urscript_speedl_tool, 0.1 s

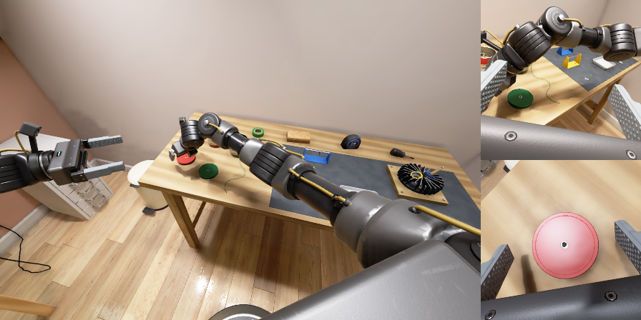R -238 547 592, -38 81 45, 76 0 64, 110. L -312 323 349, 88 12 45, 46 -5 -89, 110. Camera 1413, 0 71 70, 100 0 0

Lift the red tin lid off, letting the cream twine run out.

speedl(in_tool([0.031, -0.005, -0.189, 0.00, 0.00, 0.00]), a=5) # right
rq_move(1) # right
speedl(in_tool([0.000, 0.000, 0.000, 0.00, 0.00, 0.00]), a=5) # left
rq_move(0) # left
